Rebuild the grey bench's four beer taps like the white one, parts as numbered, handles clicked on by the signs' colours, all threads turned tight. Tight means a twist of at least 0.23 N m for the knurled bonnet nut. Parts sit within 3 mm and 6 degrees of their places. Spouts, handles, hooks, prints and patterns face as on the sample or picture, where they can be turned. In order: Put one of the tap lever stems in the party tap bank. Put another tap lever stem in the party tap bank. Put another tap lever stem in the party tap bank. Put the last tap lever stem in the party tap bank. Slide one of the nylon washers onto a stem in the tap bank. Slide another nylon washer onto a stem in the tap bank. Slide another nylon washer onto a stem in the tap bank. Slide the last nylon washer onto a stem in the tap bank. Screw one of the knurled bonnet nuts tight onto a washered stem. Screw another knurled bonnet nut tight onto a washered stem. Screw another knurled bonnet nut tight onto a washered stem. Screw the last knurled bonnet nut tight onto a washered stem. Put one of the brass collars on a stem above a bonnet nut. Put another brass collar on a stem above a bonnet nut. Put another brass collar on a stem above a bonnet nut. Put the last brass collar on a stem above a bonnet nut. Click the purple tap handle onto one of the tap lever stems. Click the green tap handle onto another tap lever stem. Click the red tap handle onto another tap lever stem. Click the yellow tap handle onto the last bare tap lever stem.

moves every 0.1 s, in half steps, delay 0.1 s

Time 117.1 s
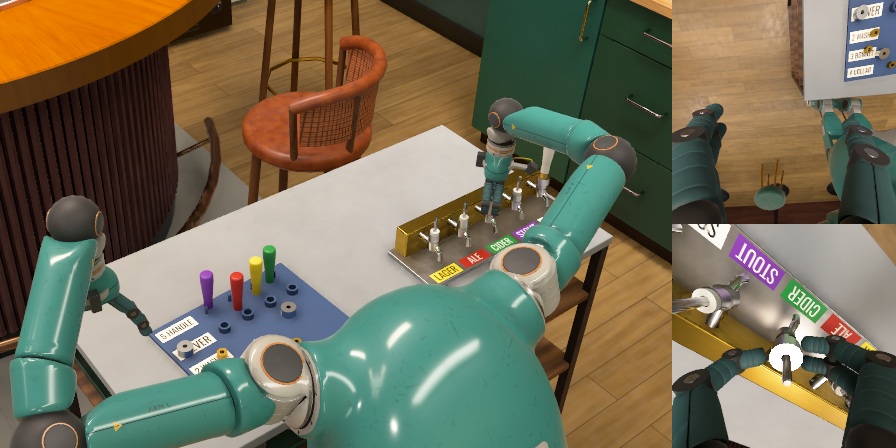C539 R598815662501600501488501401034t500473630i512524630m488525631e633741598 L420761497500600501587500549126t500575645i512426647m488426647e421738430

R500502502500392500500
R500500500500390498500
R500500500500390498500
R500500500500392500500e498494500
R500500500498392500500
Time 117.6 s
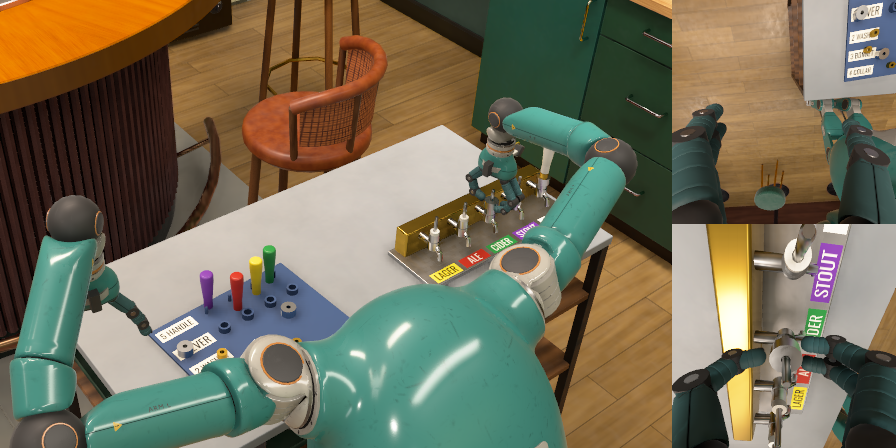C539 R598815662501600501579499439034t500473630i512524630m488525631e633742598 L420761497500600501587499549126t500575645i512426647m488426647e421738430

R500500500500390500500
R500504498500390500500
R500498500500392500500
R500498500500392500500
R500500500500390500500
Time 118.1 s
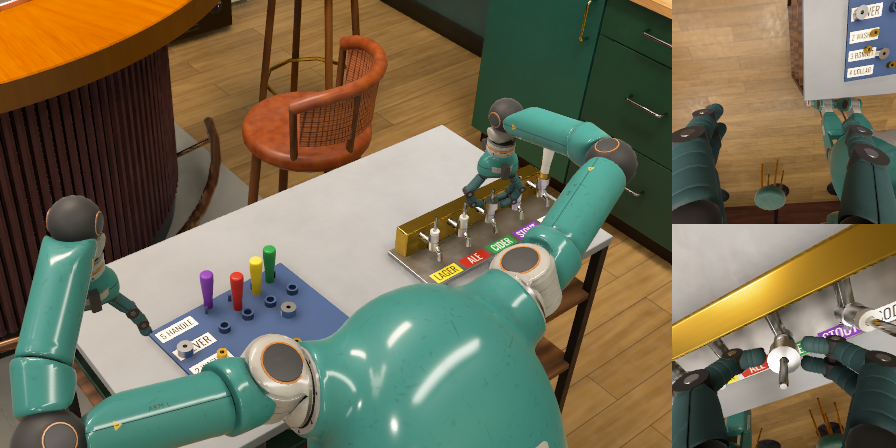C539 R598815662501600500593499536034t500474630i512524630m488525631e634742598 L420761497500600501587500549126t500575645i512426647m488426647e421738430

R502502500500390498500
R500500500500392498500t500505500i500496501m500495500
R500500500500392500500t500506500e498496500
R500500500500394500500t500501500i500495500m500495500
R500498502500410500500i500495500m500495500
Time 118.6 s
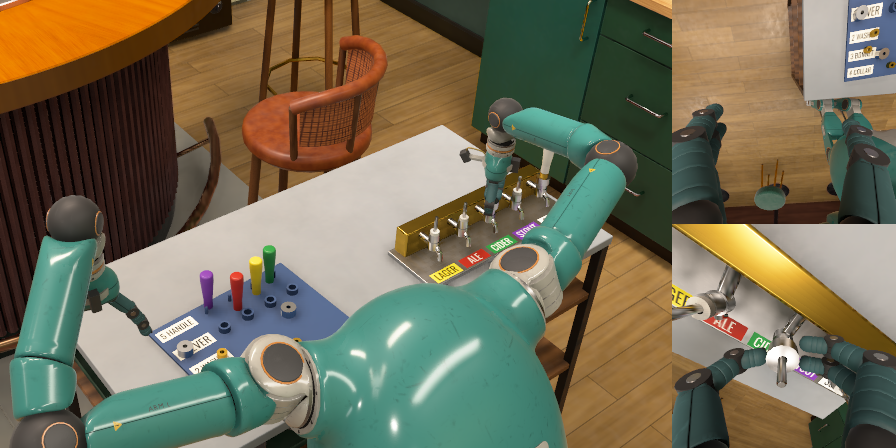C539 R598816662501600500517500598029t500476630i512522631m488522631e634743598 L420761497500600501587500549126t500575645i512426647m488426647e421738430

R502500502500430500500i500495500m500495500
R500500502500462500500i500495500m500495500
R500500500t500502499i500499499m500499499
R500500500500498500500t500505498i500498498m500498498
R500500500500500500500t500508496i500496497m500496497
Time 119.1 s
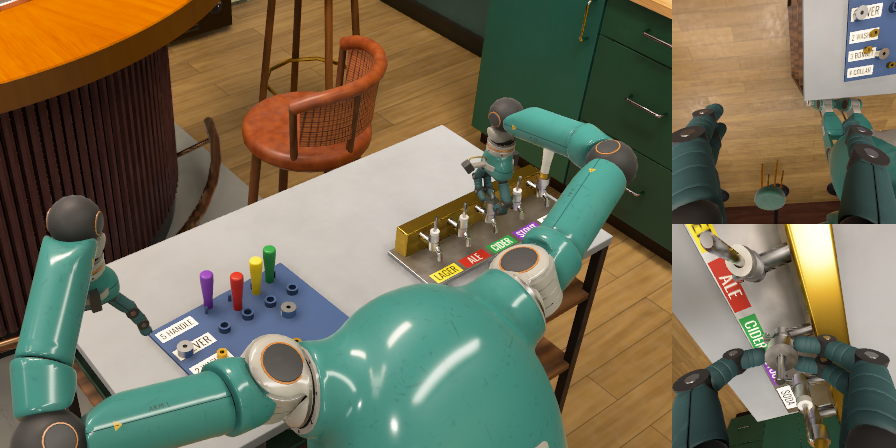C539 R598815662501600500466500594026t500475630i512517631m488517631e634743598 L420761497500600501587499549126t500575645i512426647m488426647e421738430

R500500500500514500500t500509496i500494497m500494497
R500500500500534500500
R500500500500568500500t500509497i500492497m500493498
R500500500500596500500
R498500500500606500500
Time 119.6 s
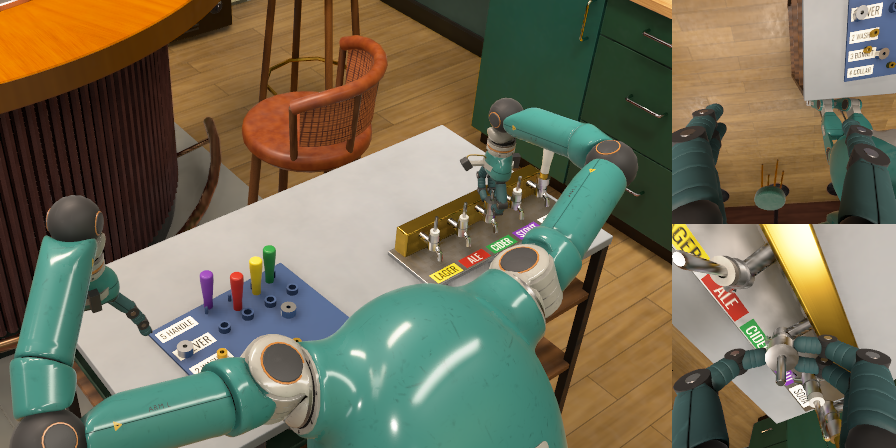C539 R599815662501600501502499600024t500476629i512517631m488517631e634743598 L420761497500600501587500549126t500575645i512426647m488426647e421738430

R498500500500608502500e496492500
R498500500500610502500
R498500500500610500500
R496500502500610500500
R496500502500610502500
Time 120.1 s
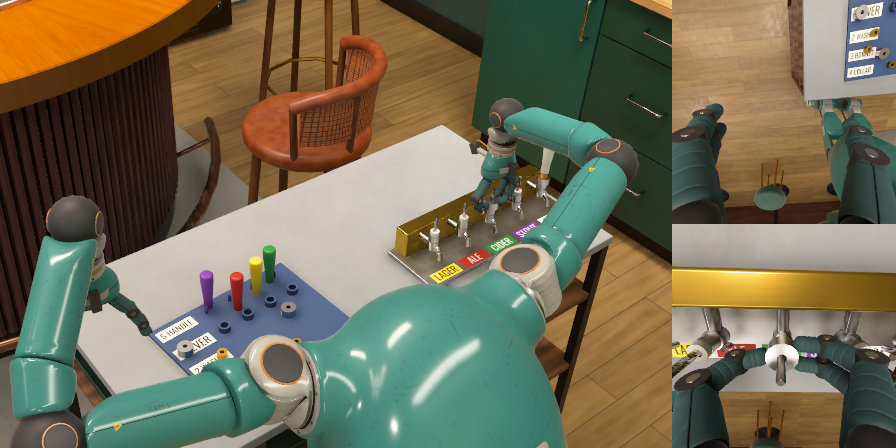C539 R599815662502600500587498550024t500476630i512517631m488517631e634742598 L420761496500600501587500549126t500575645i512426647m488426647e421738430

R496500502500610502500
R496500504500610502500
R496500504500608500500e494494502
R496500504502610500500
R496500506502610502500
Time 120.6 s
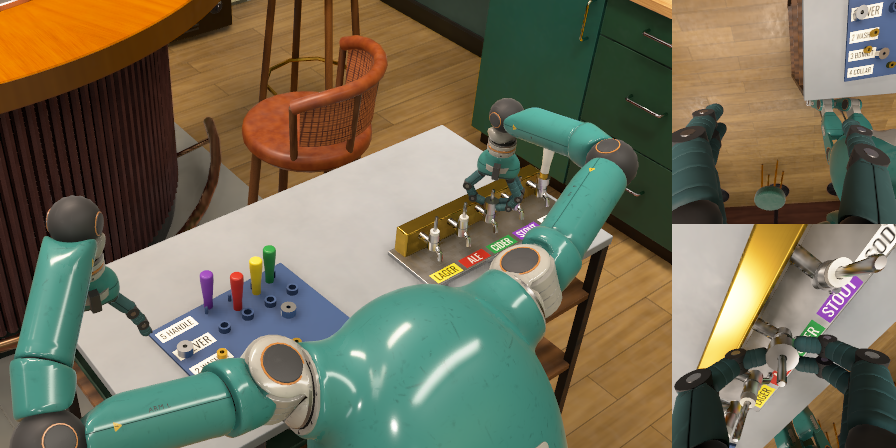C539 R599815662501600500592499460024t500477630i512518631m488517631e634742598 L420761496500600501587499549126t500575645i512426647m488426647e421738430

R498500506502610502500
R498500506500610502500
R498500506500610502500
R500500506502610500500e496490498
R500500506502610500500
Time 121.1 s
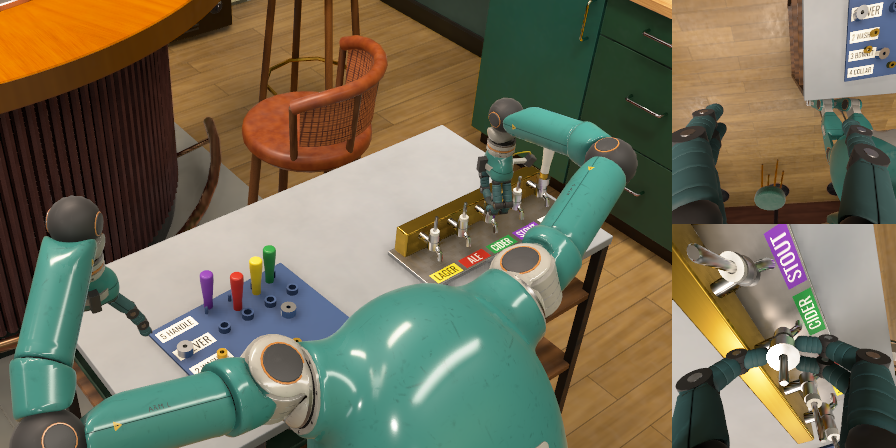C539 R598815662501600499513499401024t500477630i512519632m488518631e633742598 L420761496500600501587499549126t500575645i512426647m488426647e421738430

R500500506502610500500
R500500506502610500500
R500500504502610500500
R500500504502610500500
R502500504502610500500
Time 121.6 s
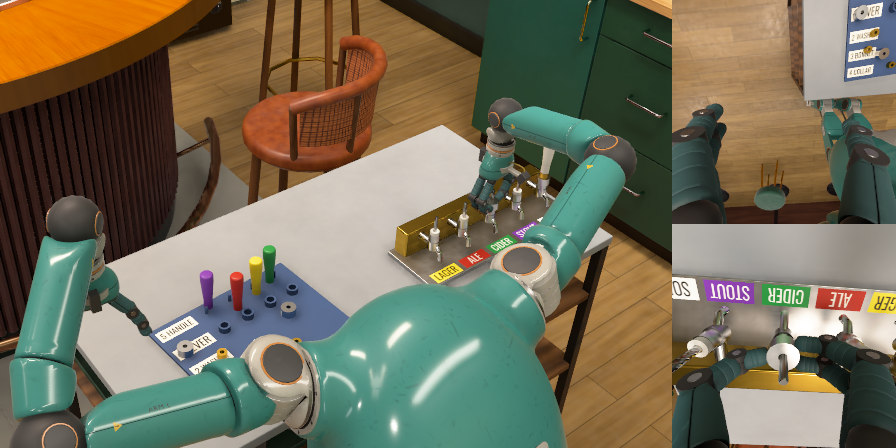C539 R598815662501600500421501438024t500477630i512518631m488517631e633741598 L420761496500600501587499550126t500575645i512426647m488426647e421738430

R502500504500610500500
R502500504500610500500e496490498
R502500504500608500500
R500500502500592500500
R500500502500570498500
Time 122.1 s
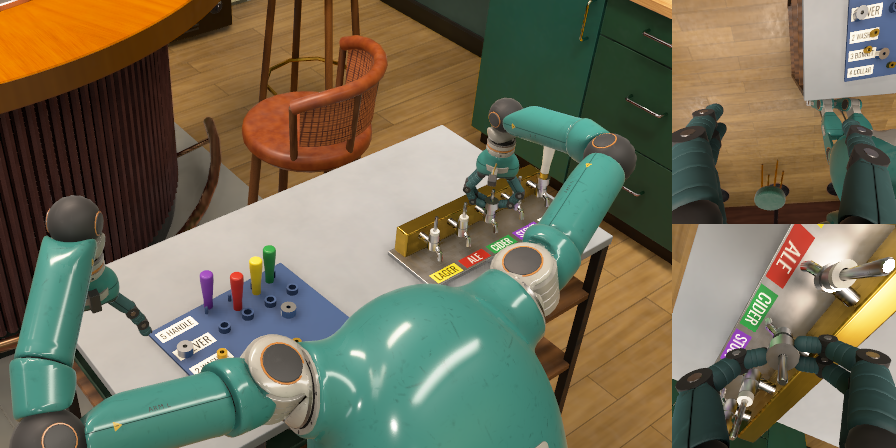C539 R598816662500600500410500543024t500477630i512518631m488517631e632740598 L420761496500600501587499549126t500575645i512426647m488426647e421738430

R502498502500540498500
hold
hold
Rt500506497i500493496m500494497
R500500502500498500500t500502499i500498499m500498499
R500500502500496500500t500499500i500501500m500501500
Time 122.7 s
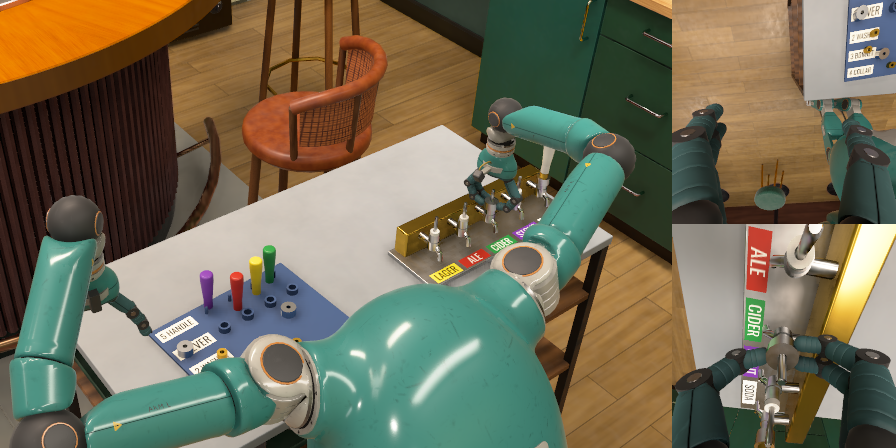C539 R598816662501600500423501564024t500476630i512518631m488517631e632740598 L420761497500600501587500549126t500575645i512426647m488426647e421738430

R502498500500494500500t500498500i500503500m500503500
R502500500500482500500t500497500i500504500m500504500
R500502500500464500500t500496500i500505500m500505500
R500502500500434500500i500506500m500507500
R500502500500406500500t500500499i500504499m500505499
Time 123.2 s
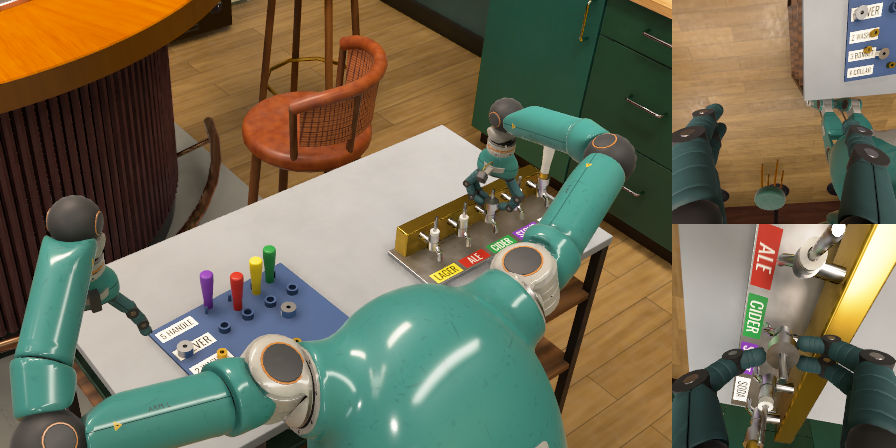C539 R599816662501600500411501546033t500472630i512522631m488521631e633740598 L420761497500600501587500549126t500575645i512426647m488426647e421738430

R500500500500394500500
R500500498500392500500
R500500500500390500500t500501500
R502500500500390498500t500501500e498496500
R500500500500392498500
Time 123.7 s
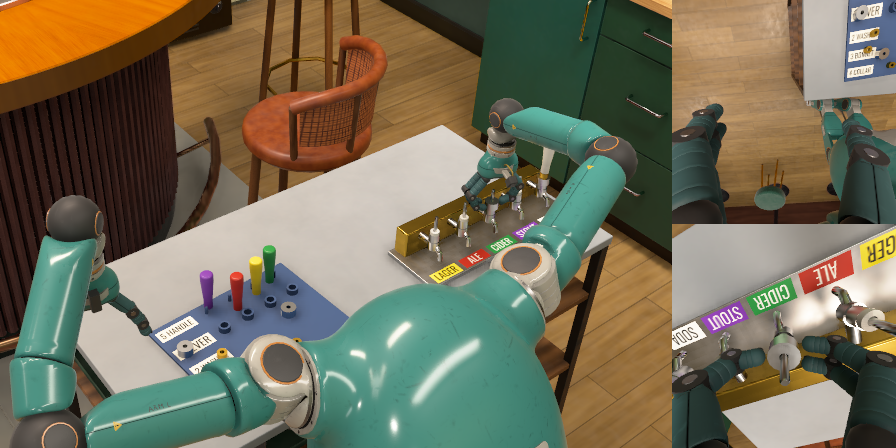C539 R599816662501600500413501450035t500473629i512525630m488525630e633741598 L420761497500600501587499549126t500575645i512426647m488426647e421738430

R498500500500392500500
R502502500500390500500
R500498500500390500500
R500500500500390500500
R500500500500392500500
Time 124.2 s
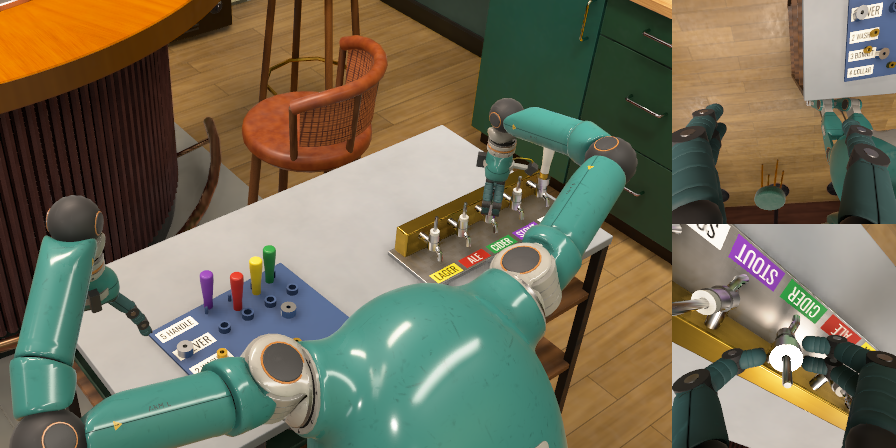C539 R599816662501600500498500400035t500474629i512525630m488525630e633742598 L420761497500600501587500549126t500575645i512426647m488426647e421738430

R500500500500392500500e498494498
R500500500500390500500
R498500500500390500500
R500500500500392500500
R500500500500392500500
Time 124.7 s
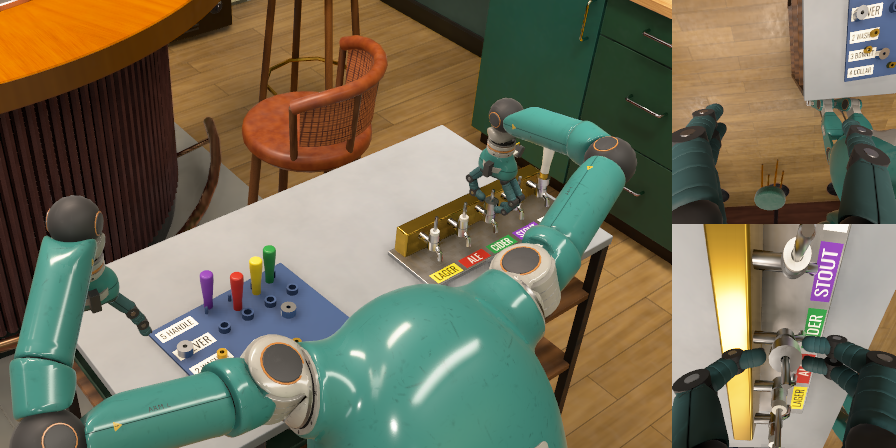C539 R598816662501600500584499447035t500474629i512525630m488525630e633742598 L420761496500600501587500550126t500575645i512426647m488426647e421738430

R500500500500390500500
R500500500500390500500
R500500500500392500500
R500500500500390500500e498496500
R500500500500390500500
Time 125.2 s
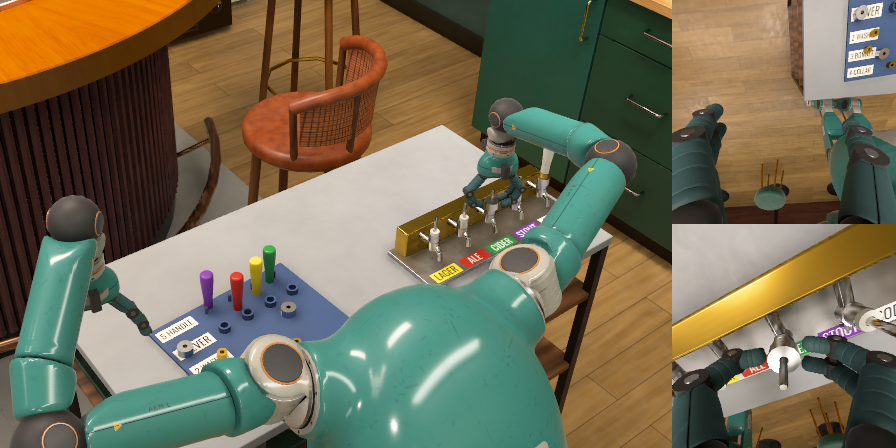C539 R598816662501600500594499535035t500474629i512525630m488525630e634743598 L420761497500600501587499549126t500575645i512426647m488426647e421738430

R500500500500392500500
R502502500500392500500t500504500i500496500m500496500
R500500500500390500500t500505500i500495500m500495500
R500498500500394500500t500502500
R502500500500410500500t500498500i500495500m500495500
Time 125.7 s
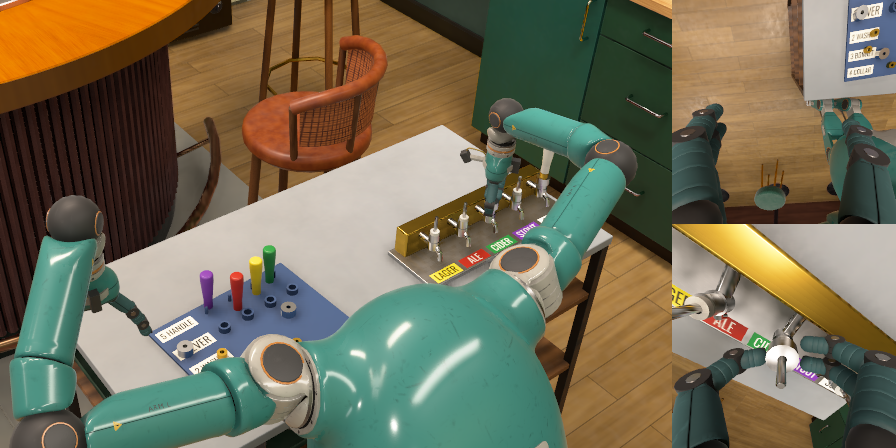C539 R598816662501600500508500600029t500476630i512522630m488522630e634743598 L420761497500600501587500549126t500575645i512426647m488426647e421738430

R502500502500430500500i500495500m500495500
R500500502500462500500i500495500m500495500
R498500500500488500500i500501500m500495500
Rm500495500
R500500498500502500500t500504499i500498499m500499499
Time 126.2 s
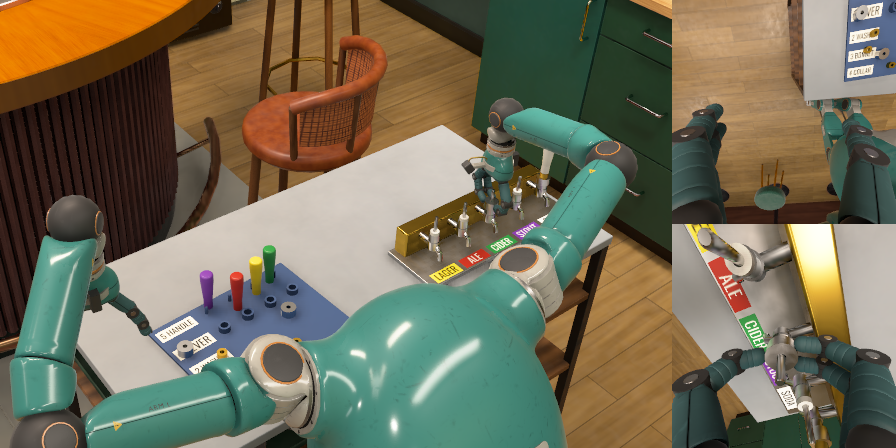C539 R599816662501600500466500594027t500473630i512518631m488516631e634744598 L420761497500600501587500549126t500575645i512426647m488426647e421738430

R500502498500514500500t500506498i500496498m500498498
R500502498500534500500t500507498i500495499m500497498e498492498
R500500500500566500500t500504498
R500500500500594500500t500504498i500496499
R500500500500606500500t500505498m500496498
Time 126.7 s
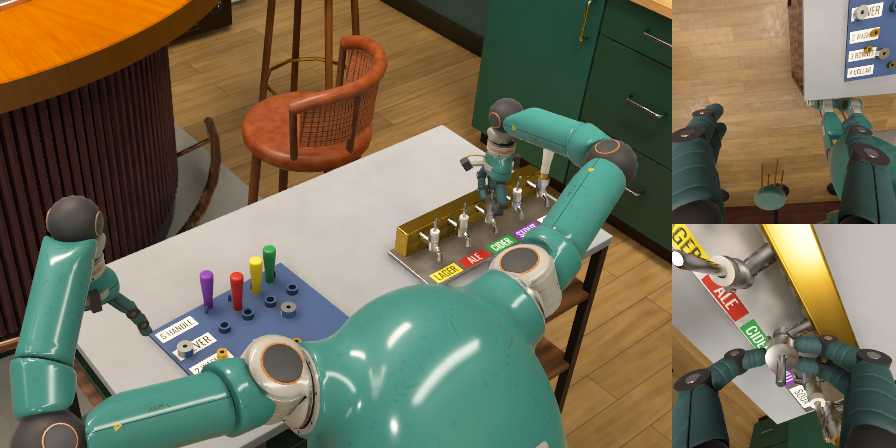C539 R599816662501600500492500600025t500476629i512518630m488517631e634743598 L420761496500600501587500549126t500575645i512426647m488426647e421738430

R498500500500608500500t500504499i500497499
R498500500500608500500
R498500500500608502500
R498500500500608502500t500505498i500496498e498490498
R496500502500608500500
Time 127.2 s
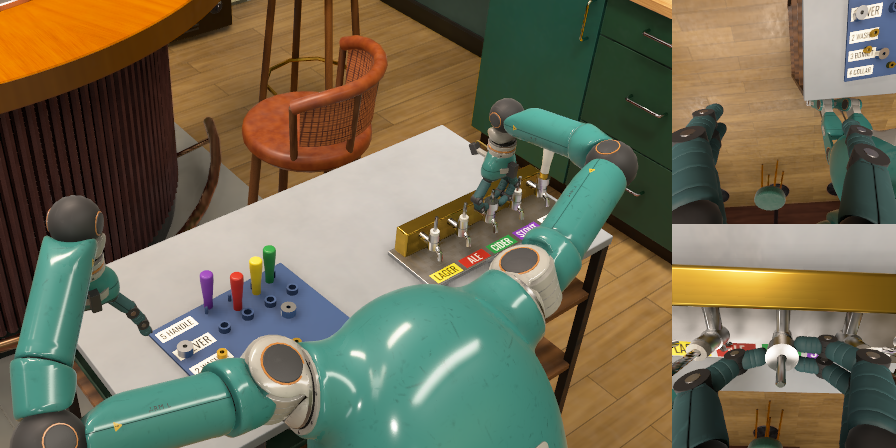C539 R599816662500600500586500551025t500476630i512518630m488517630e634742598 L420761496500600501587500549126t500575645i512426647m488426647e421738430

R496500502500610500500i500495498
R496500502500610500500m500495498
R498500504500608500500
R498500504502608500500
R498500504502608500500
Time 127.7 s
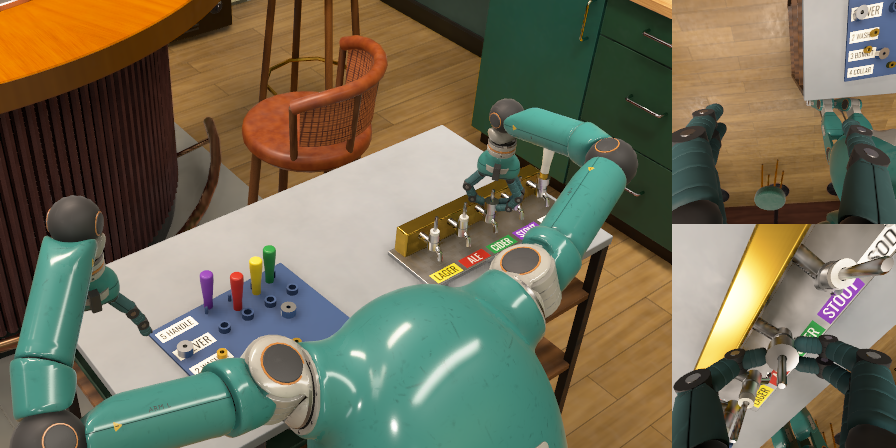C539 R599816662501600500588499453025t500476629i512518630m488517631e634742598 L420761496500600501587499549126t500575645i512426647m488426647e421738430

R498500506500608502500
R498500506500608502500e494494502
R498500506502610500500
R500500506502610500500
R500500506500608500500
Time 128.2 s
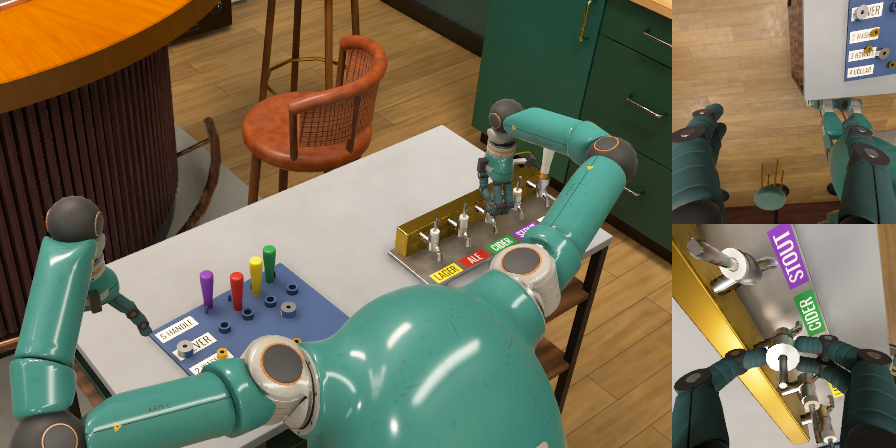C539 R598816662501600500506500400025t500476629i512518631m488518631e633741598 L420761496500600501587499549126t500575645i512426647m488426647e421738430

R500500506500608500500
R502500506502608500500
R502498506502610500500
R502498504500610500500e498492498
R502500504500608500500
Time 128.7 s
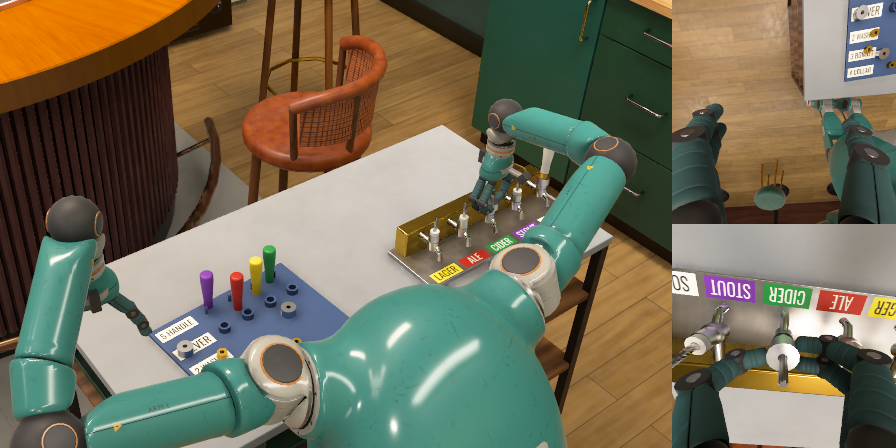C539 R598816662501600500424501435025t500476629i512518631m488517631e633741598 L420761496500600501587499550126t500575645i512426647m488426647e421738430

R502500504502606500500
R502498502502590500500
R502498502500570500500
R502498502500540500500m500496498
Rt500503499i500495498m500496499
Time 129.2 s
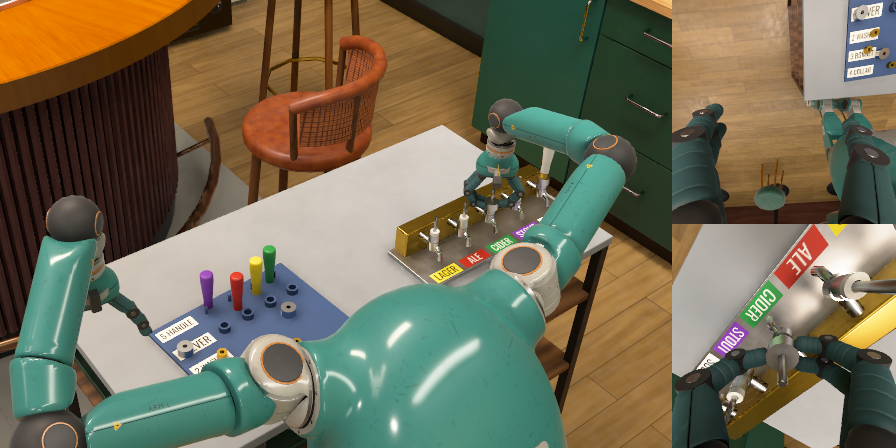C539 R598816662501600500402501520024t500476629i512518631m488517631e633740598 L420761497500600501587500549126t500575645i512426647m488426647e421738430

R502498502500502500500t500504498i500495497
Ri500494497m500496498
R502500502500504500500t500507497i500492496m500494497
R502500502500526500500t500513494i500488494m500489495
R502498502500550500500t500519489i500483490m500484491
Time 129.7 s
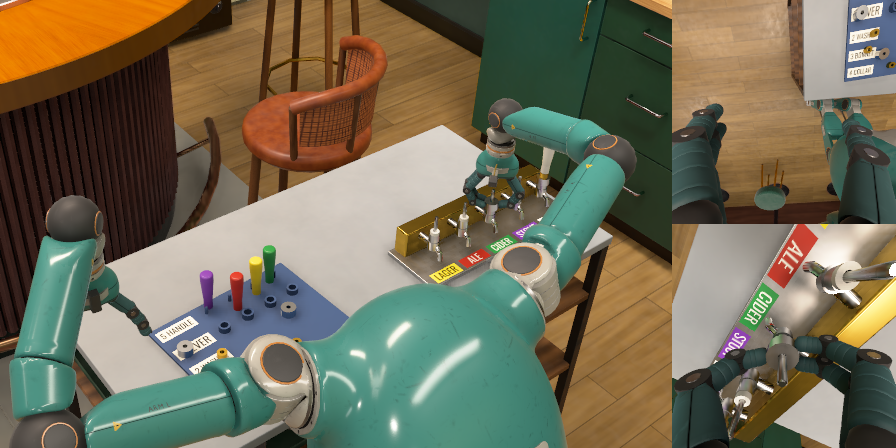C539 R598816662501600500403501526024t500476630i512518631m488517631e633740598 L420761496500600501587499549126t500575645i512426647m488426647e421738430

R502498500500560500500
R502498500500558500500t500520489i500481490m500483491
R502498500500536500500
Rt500518490i500482490m500484492
Rt500515492i500484491m500486493
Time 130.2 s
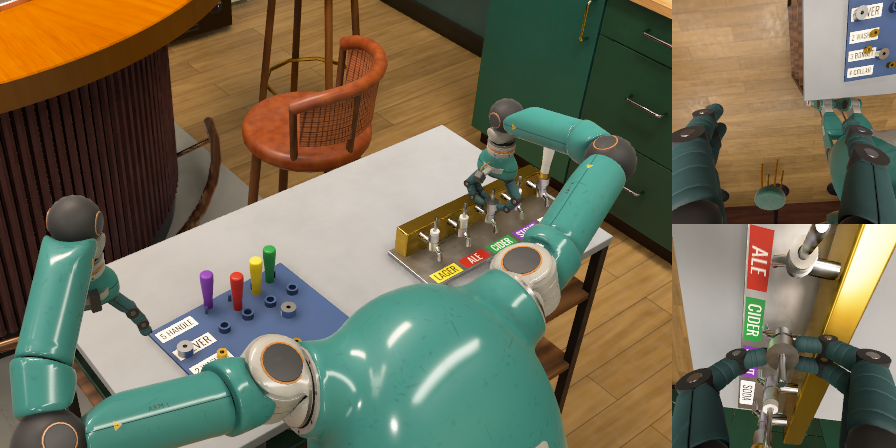C539 R598816662500600500423500564023t500477630i512518631m488517631e633740598 L420761497500600501587499549126t500575645i512426647m488426647e421738430

Rt500517491i500483490m500485492
Rt500514493i500486493m500488494
Rt500505498i500495498m500496498
Rt500499500i500501500m500501500
R500500500500498498500t500498500i500502500m500502500
R500500500500494500500t500496500i500503500m500503500e494492502
R500502500500482500500t500496500i500504500m500504500e496492500
R500502500500466500500i500506499m500507499
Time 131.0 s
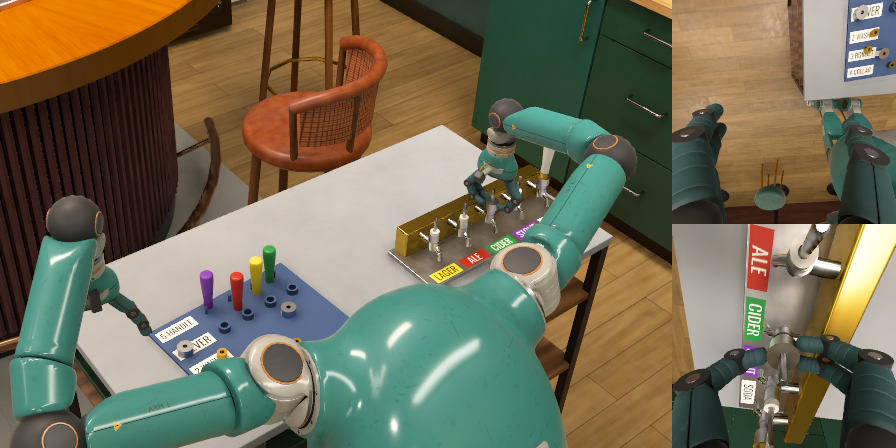C539 R599816662501600500421500561029t500474630i512521631m488519631e633739598 L420761497500600501587500549126t500575645i512426647m488426647e421738430

R500502500500438500500t500500499i500504499
R500500500500412500500
R500500500500402498500t500501500m500501500
R500500500500398498500
R498500500500398500500
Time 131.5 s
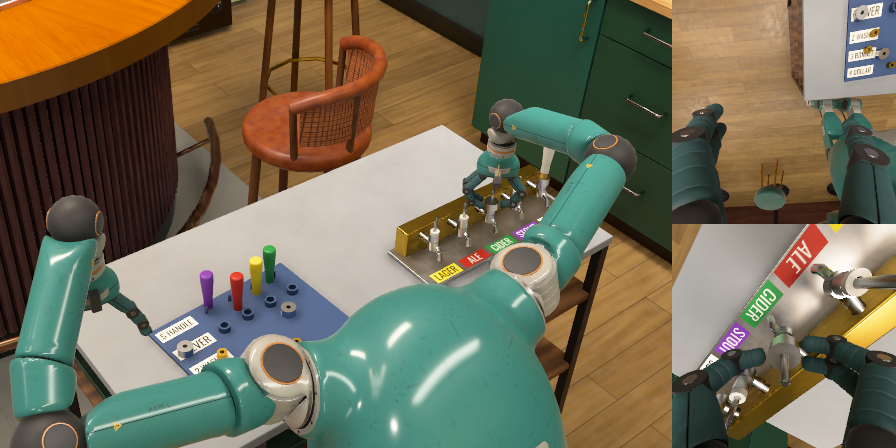C539 R599816662501600500400501504035t500473629i512525630m488525631e633740598 L420761497500600501587500549126t500575645i512426647m488426647e421738430

R500500500500398500500
R500500500500400500500
R500500500500400500500e498496500
R500500500500398500500
R500500500500398498500
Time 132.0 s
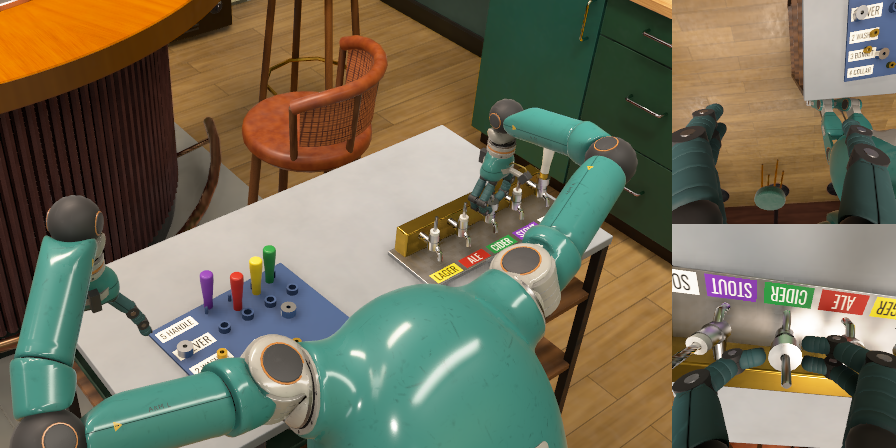C539 R599816662500600500439500421035t500473630i512525630m488525631e633741598 L420761497500600501587500549126t500575645i512426647m488426647e421738430

R500500500500400498500
R500500500500400500500
R500500500500398500500
R500500500500398500500
R500500500500400500500
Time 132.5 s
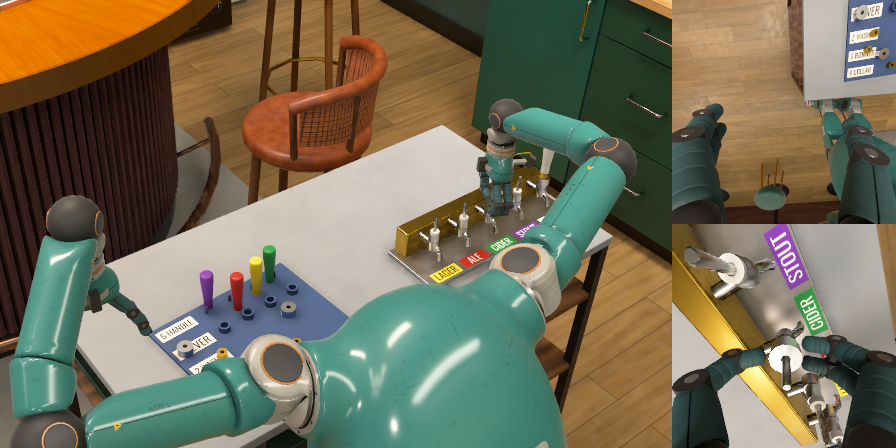C539 R599816662501600500530500405035t500473630i512525630m488525631e633742598 L420761497500600501587500549126t500575645i512426647m488426647e421738430

R500500500500400500500e498496500
R500500500500398500500
R498498500500398500500t500505500i500496500m500496500
R500500500500398500500i500495500m500495500
R500500500500402500500t500505500m500495500
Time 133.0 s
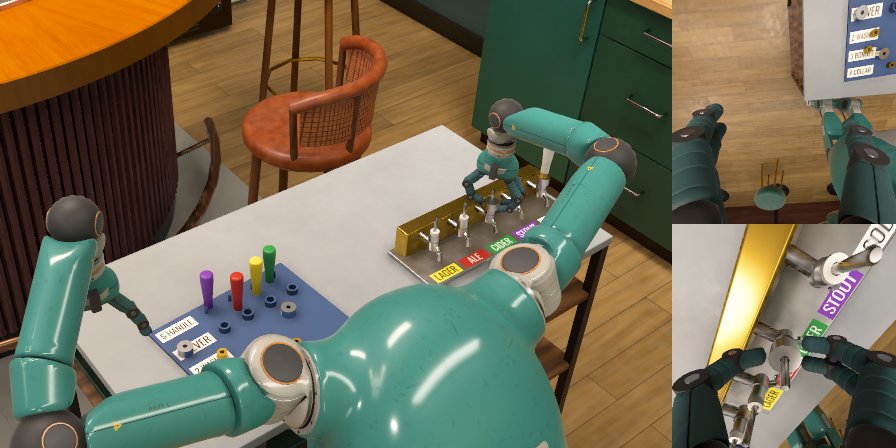C539 R598816662501600500595499470033t500474630i512525630m488524631e633742598 L420761497500600501587499549126t500575645i512426647m488426647e421738430

R502500500500416500500i500495500m500495500
R500500500500436500500t500498500i500495500m500499500
R502502500500464500500i500495500m500500499
Rt500498499i500495500
Rt500503498i500500499m500498499
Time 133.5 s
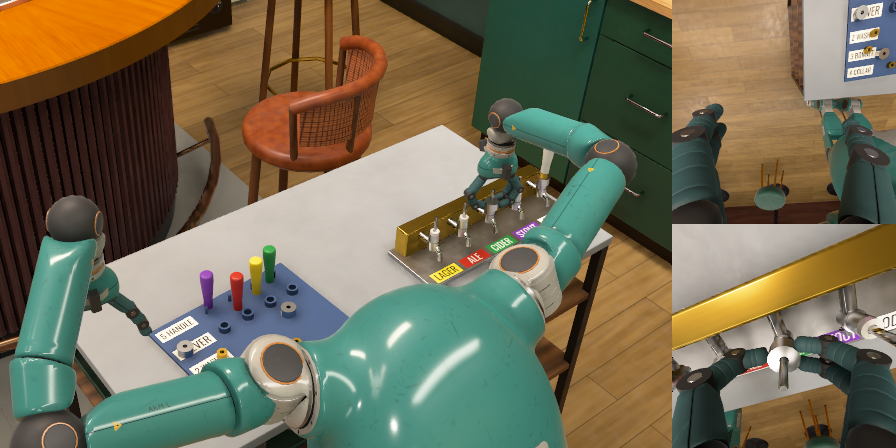C539 R598816662501600500593499536027t500476630i512518631m488520631e634743598 L420761497500600501587499549126t500575645i512426647m488426647e421738430

R500500500500502500500t500506498i500499499m500496499
R500500500500514500500t500505498i500500499
R500498500500534500500t500503499m500498500
R500498500500568500500t500503499i500499499e498492498
R500500500500596500500t500504499i500498499m500497499
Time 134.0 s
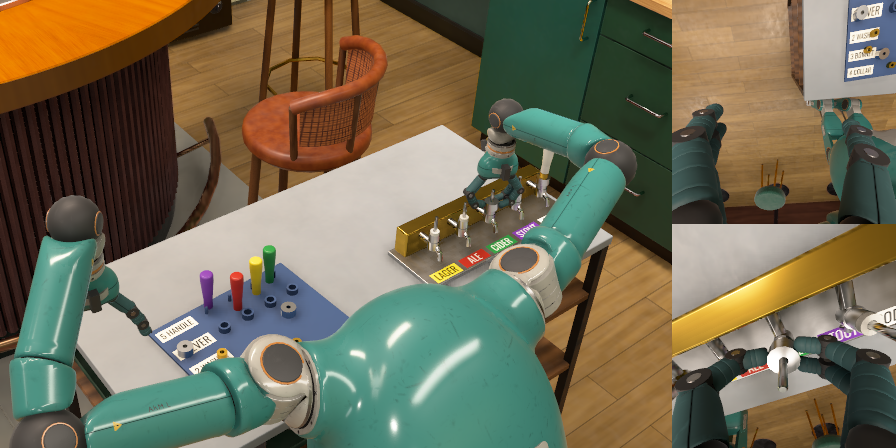C539 R598816662501600500597499525025t500477629i512517630m488520630e634743598 L420761497500600501587499549126t500575645i512426647m488426647e421738430

R500500500500608500500
R500500500500610500500t500504498i500497499m500495498
R498500498500610500500
R498500500500610500500
R498500500500610500500t500505499i500496499e496492500
